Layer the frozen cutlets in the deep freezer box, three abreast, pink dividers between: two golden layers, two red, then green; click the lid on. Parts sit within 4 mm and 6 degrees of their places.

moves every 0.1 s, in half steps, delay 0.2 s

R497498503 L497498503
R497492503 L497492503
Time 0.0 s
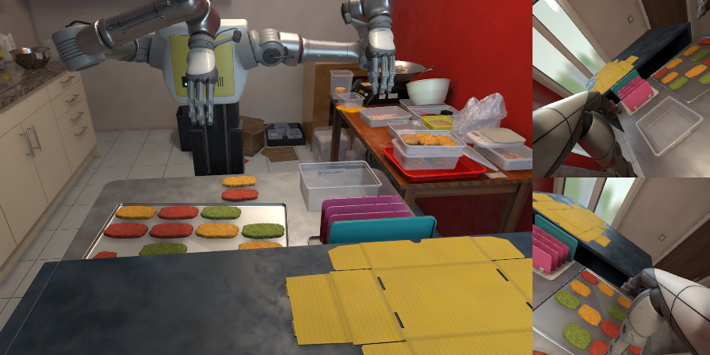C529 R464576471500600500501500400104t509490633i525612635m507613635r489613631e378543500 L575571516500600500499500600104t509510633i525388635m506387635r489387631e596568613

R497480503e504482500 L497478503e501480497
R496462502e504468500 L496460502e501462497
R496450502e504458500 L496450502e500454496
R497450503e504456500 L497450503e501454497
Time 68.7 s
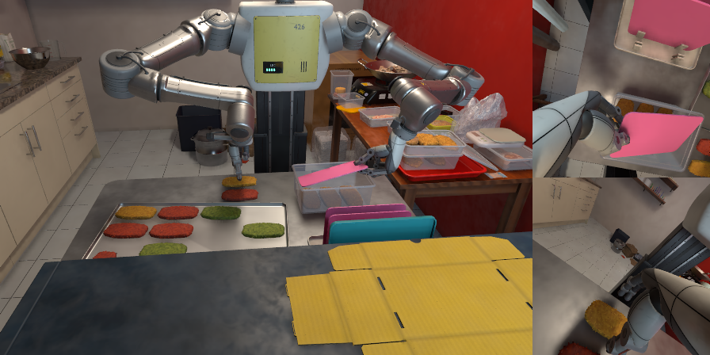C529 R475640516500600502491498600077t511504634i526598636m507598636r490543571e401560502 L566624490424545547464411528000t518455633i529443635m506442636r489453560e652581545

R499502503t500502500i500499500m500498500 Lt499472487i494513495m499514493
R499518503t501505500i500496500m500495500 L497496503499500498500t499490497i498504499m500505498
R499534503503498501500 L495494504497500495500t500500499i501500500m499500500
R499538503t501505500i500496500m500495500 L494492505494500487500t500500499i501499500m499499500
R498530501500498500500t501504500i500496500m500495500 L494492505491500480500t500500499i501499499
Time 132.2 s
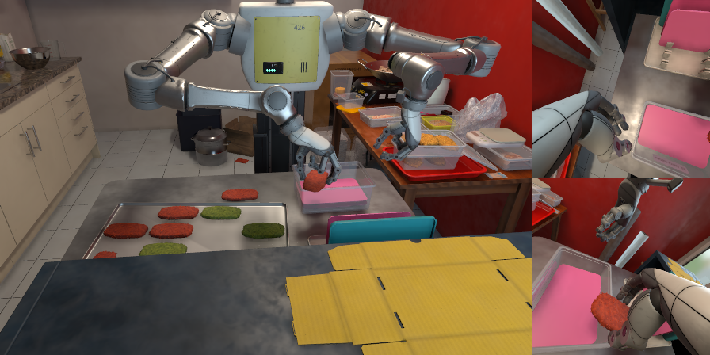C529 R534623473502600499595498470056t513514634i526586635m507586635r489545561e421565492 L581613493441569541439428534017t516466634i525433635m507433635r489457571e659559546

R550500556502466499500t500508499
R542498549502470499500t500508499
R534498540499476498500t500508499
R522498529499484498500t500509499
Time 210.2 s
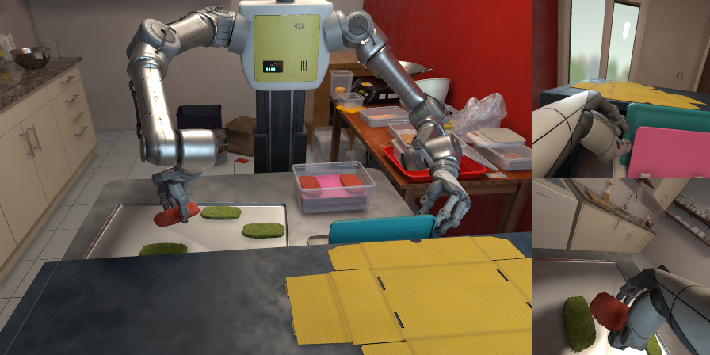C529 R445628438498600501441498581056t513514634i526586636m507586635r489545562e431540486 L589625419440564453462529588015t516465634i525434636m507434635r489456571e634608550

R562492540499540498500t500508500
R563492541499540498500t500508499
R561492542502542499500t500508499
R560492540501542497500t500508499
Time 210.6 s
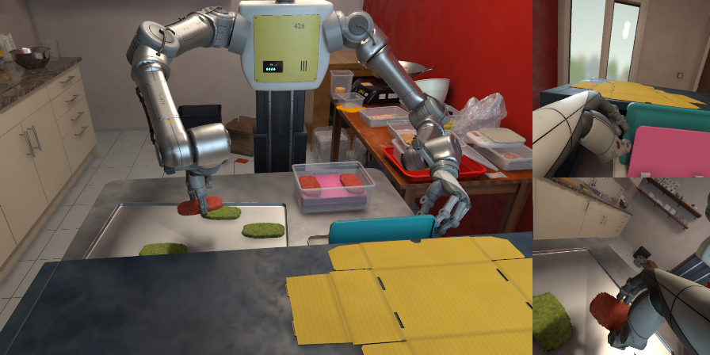C529 R458626446498600501467498594056t513514634i526586636m507586635r489545562e430541486 L589625419440564453462528588015t516465634i525434636m507434635r489456571e634608550

R560492540501542497500t500508499
R560492540501542497500t500508499i499496499e494502501
R561492542501540497500t499508499
R563490541499540498500t499508500
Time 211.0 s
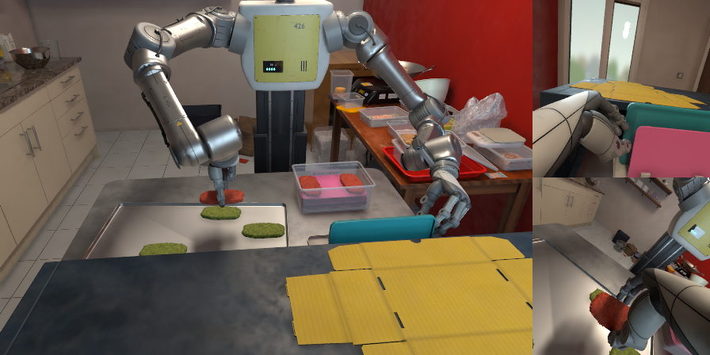C529 R471625454499600502496498600056t513514634i526586636m507586635r489545562e428542487 L589625419440564453462528588015t516465634i525434636m507434635r489456571e634608550

R562490540499542498500t499508500
R560492540501542497500t499509499
R560492540501542497500t499509499i500497500m501497500
R562494540501542497500t499509499
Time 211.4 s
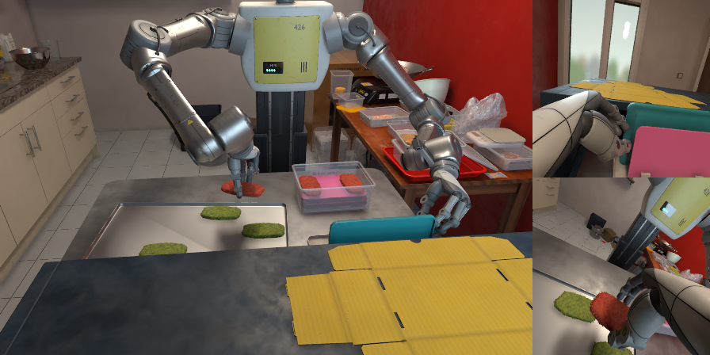C529 R484623462499600502525499597056t513514634i525586635m507586635r489545562e425541488 L589625419440564453462528588015t516465634i525434636m507434635r489456571e635609550

R562494540501542497500t499508499
R564494539501542497500t499508499i499496500
R563496537499540498500t499508499
R565498536499540498500t499508499
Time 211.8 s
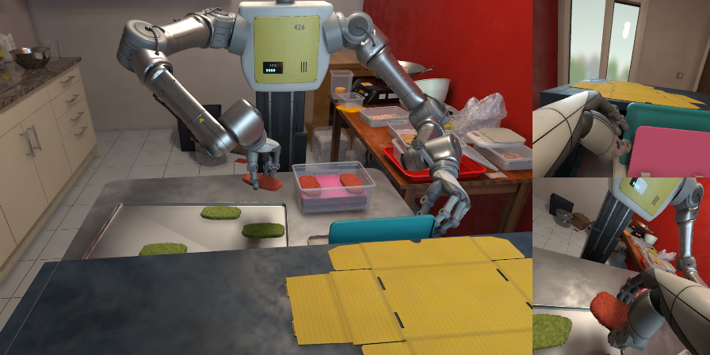C529 R496622469500600502549498587056t513515634i526587635m508587636r489545562e423541489 L589625419440564453462528588015t516465634i525434636m507434635r489456571e635609550

R565498536498542496500t499508499
R566500533500542496500t499508499
R563502532501542497500t499507500
R566502533499540498500t499507500
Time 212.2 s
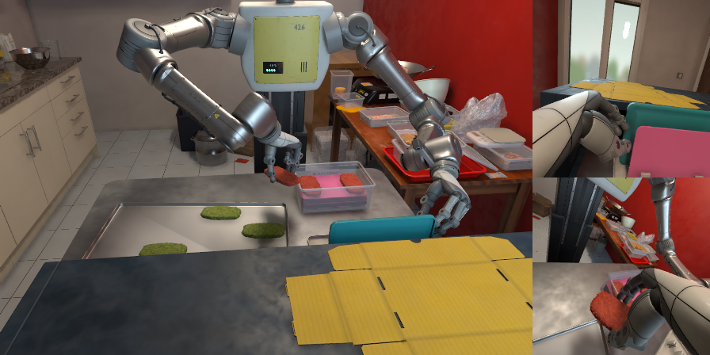C529 R511622477500600501574499567056t513515634i525587635m508587636r489545562e422540489 L589625419440564453462528588015t516465634i525434636m507434635r489456571e635609550

R566502533499540498500t499508499
R568502533499542498500t499508499i500496500
R566502533499542498500t499508499m499496499
R560500530498538496500t499508499
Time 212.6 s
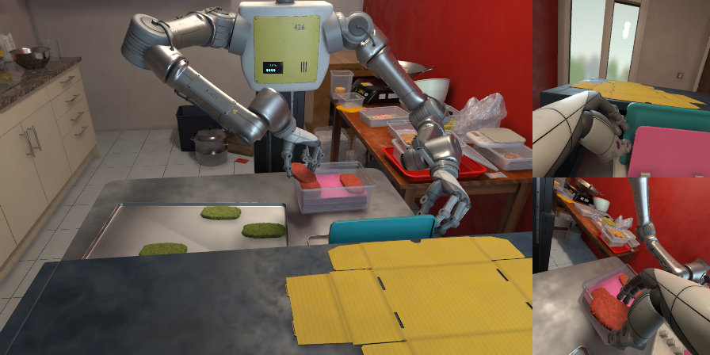C529 R523623482501600501588499547056t513514634i525586635m508587636r489545562e427537487 L589625419440564453462528588015t516465634i525434636m507434635r489456571e635609550

R552500527499532498500t499508499
R541500521499524498500t499508499
R529500515499518498500t499508499
R516500510499512498500t499508499
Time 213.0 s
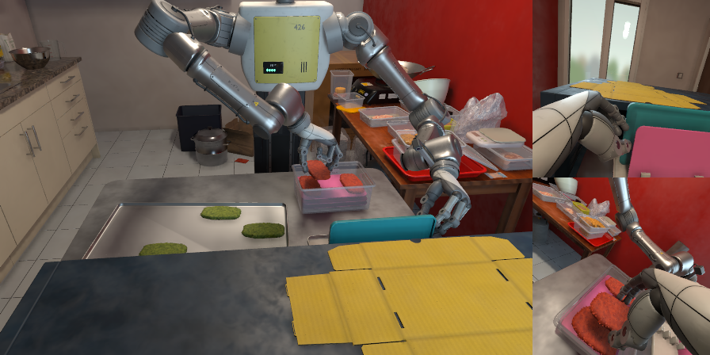C529 R537624489501600501598499519056t513514634i526586636m507586636r489545562e438529485 L589625419440564453462528588015t516465634i525434636m507434635r489456571e635609550

R506498508t499508499
R500498504499502498500t499508499
R499498503t499508499
Rt499508499
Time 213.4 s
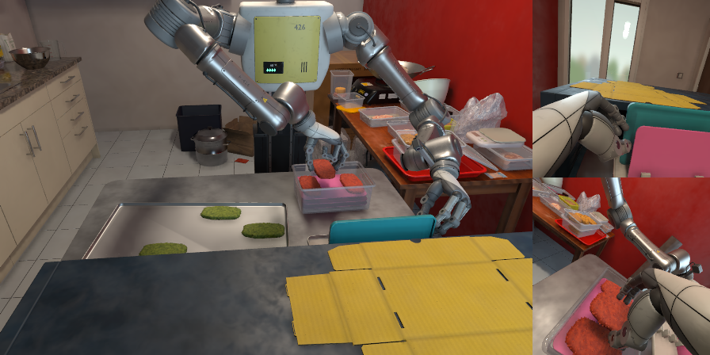C529 R540624490502600501599498512056t513514634i526586636m507586636r489545562e444524485 L589625419440564453462528588015t516465634i525434636m507434635r489456571e634609550

Rt499508499
Rt499508499
Rt499508499
Rt499508499
R495498503t498508499
Rt498508499
Rt498508499
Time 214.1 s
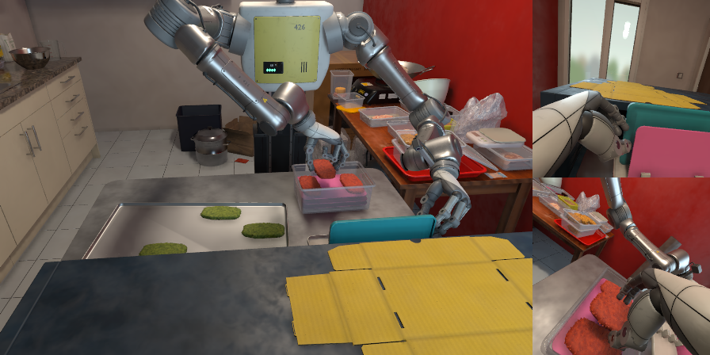C529 R540624490502600500599498512056t513514634i526586636m507586636r489545562e444524485 L589625419440564453462528588015t516465634i525434636m507434635r489456571e635609550

Rt498508499
Rt498508499
R508502503t498508499 L490504502
R522510505t498508499 L478514501502500499500
R529520506t498508499 L468524502
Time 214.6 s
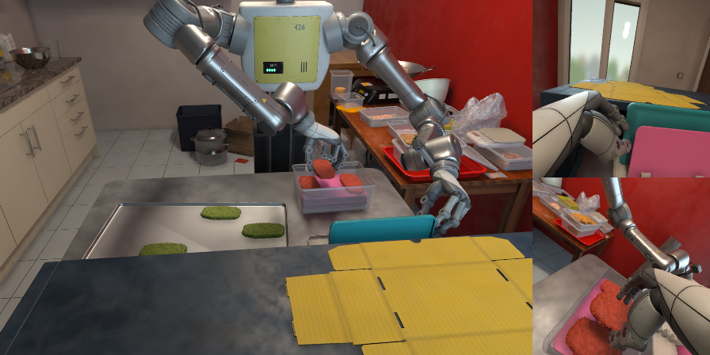C529 R540624490502600500599498512056t513514633i526586636m507586635r489545562e444524485 L589625419440564453462528588015t516465634i525434636m507434635r489456571e635609550

R529524506498502501500t498508500 L463528502
R520526506t498508500 L465526501
R509526505t498508499 L470520501502498499500
R499526503500500500500t498508499 L478514501
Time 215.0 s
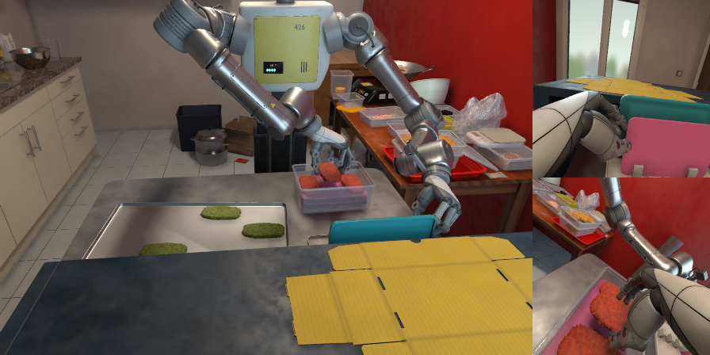C529 R545628491502600500599498511056t513514634i526586636m507586635r489545562e451526484 L584630419440565454462528588015t516465634i525434636m507434635r489456571e630613550

R497524503t498508499
R497516503t498508499m501497499
Rt498508499
Rt498508499
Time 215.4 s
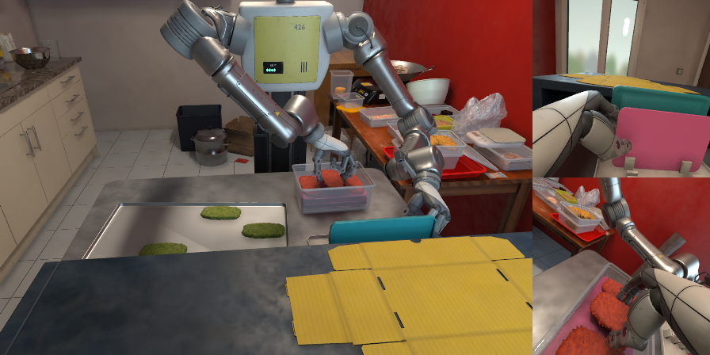C529 R547634491502600500599498511056t513514634i526586636m507586635r489545562e454531483 L579633419440566454461527588015t516465634i525434636m507434635r489456571e625616549

Rt498508500
Rt498508500
Rt498508499
Rt498508499
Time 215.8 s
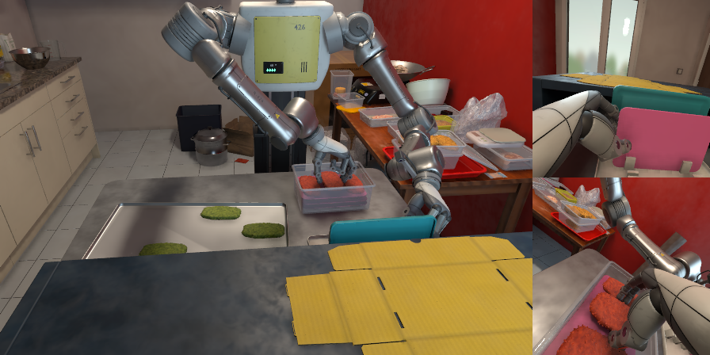C529 R547635491502600500599498511056t513514634i526586636m508586635r489545562e454531483 L580633419440566454461527588015t516465634i525434636m507434635r489456571e625616549

Rt498508499m499496500 L496496502
Rt498508499
Rt498508499
Rt498508499
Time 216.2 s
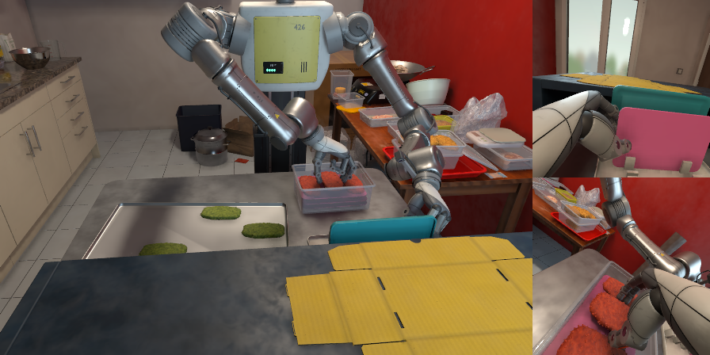C529 R547635491502600500599498511056t513514634i526586636m508586635r489545562e454531483 L580633419440566454461527588015t516465634i525434636m507434635r489456571e625616549

Rt498508499
Rt499506499i500497499m500497499 L497498503500502500500t500497500i500503500m500502500
Rt499502500i500499500m500499500 L497498503503508501500t501494500i500506500m500505500
Rt500499500i500501500m500501500 L498496501506516499500i500507499m500505500
L498496501509520500500t501495500i500507499m500505500
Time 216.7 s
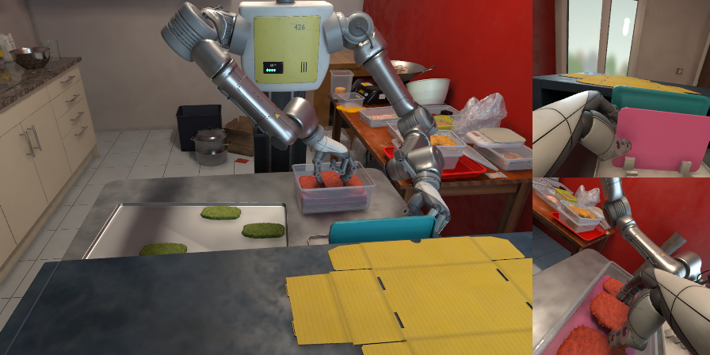C529 R547635491502600500599498511056t513514634i526586635m507586636r489545562e454531483 L579633419440566454462527588014t516465634i525435636m507434635r489456571e626616549

R498494501i500501500m500501500 L499496503509522500500t501496500i500506500m500505500
R498480501t500498500i500503500m500503500r500499502 L500496504509522500500t501496500i501500500m500505500
R495464503t499497500i500505500m500505500r500499505 L500496504508520498500t500499500i499503499m500501500
R486454502r500499506 L500496504506514499500t502485494i497510496m499507496r500500498
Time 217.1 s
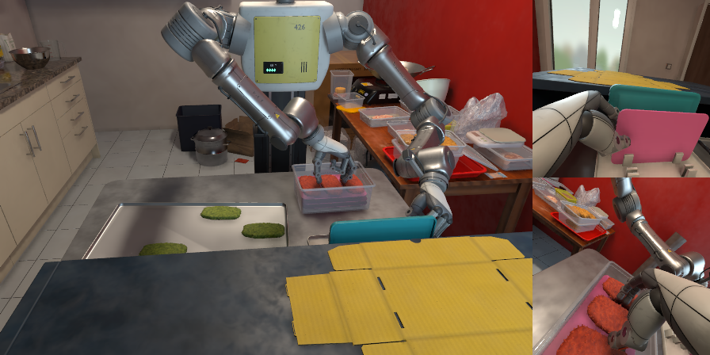C529 R547635491502600500599498511058t512513634i526587636m507587636r489545562e454531483 L579633419435567464471523593002t517459635i526441636m507440635r489456571e635604544

R476454500499500503500i500502500m500502500r500499506 L500494504504508498500t503471486i496517493m499513492r500500497
R473462499 L498478505t505462479i495522490m498518489r500500497
R478474499 L497458508500502500500t505464480r500500497
R485484500501500502500r500500501 L498436510t505463480r500500497
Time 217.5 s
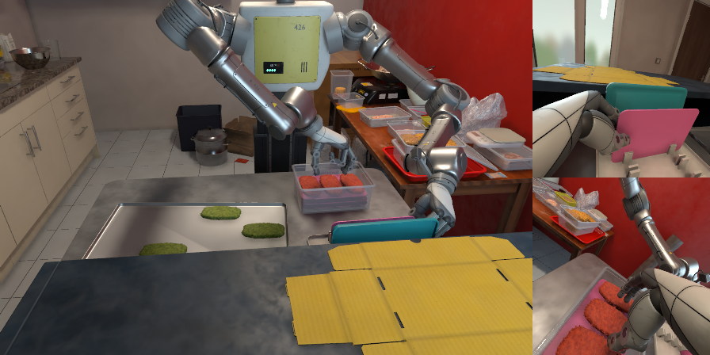C529 R544626490501600500599499511065t512510634i526592636m507592636r489544569e451524484 L579633420432569475483518597000t518456634i526442636m507443635r489456569e641592539

R490490502 L497424512t505464480i495522489r500500497
L495420513t505464480r500499497
L496426511t505463479r500499497e519458493
L497442508t505463479i493520490r500499497e514462491
